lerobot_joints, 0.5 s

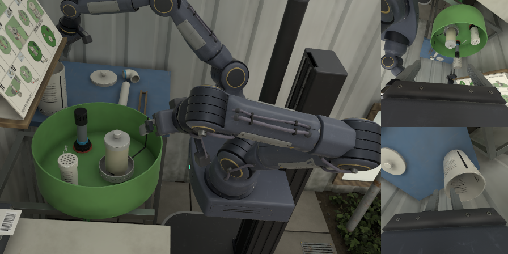R joints -13 48 -32 58 -3 58 21, 663 -307 995, 27 -14 -95, 47 88 0, 26. L joints -36 -33 -35 107 1 85 -68, 275 272 1182, 26 -63 -73, 93 38 0, 110. Torso joints 507. Base. Camera 307 965 1749, -9 -77 -63, -99 1 13
{"right_j1.pos": -13.0, "right_j2.pos": 47.9, "right_j3.pos": -31.6, "right_j4.pos": 58.5, "right_j5.pos": -3.4, "right_j6.pos": 58.4, "right_j7.pos": 21.2, "right_grip.pos": 24, "left_j1.pos": -35.7, "left_j2.pos": -33.4, "left_j3.pos": -34.8, "left_j4.pos": 106.6, "left_j5.pos": 1.0, "left_j6.pos": 84.9, "left_j7.pos": -67.8, "left_grip.pos": 100, "t1.pos": 506.7, "forward.pos": 0.0, "left.pos": 0.0, "turn_left.pos": 0.0}

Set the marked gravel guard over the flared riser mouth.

{"right_j1.pos": -12.2, "right_j2.pos": 49.3, "right_j3.pos": -31.4, "right_j4.pos": 57.3, "right_j5.pos": -3.0, "right_j6.pos": 57.6, "right_j7.pos": 21.7, "right_grip.pos": 24, "left_j1.pos": -35.7, "left_j2.pos": -33.4, "left_j3.pos": -34.9, "left_j4.pos": 106.6, "left_j5.pos": 1.0, "left_j6.pos": 85.0, "left_j7.pos": -67.9, "left_grip.pos": 100, "t1.pos": 506.7, "forward.pos": -0.1, "left.pos": -0.1, "turn_left.pos": 0.0}
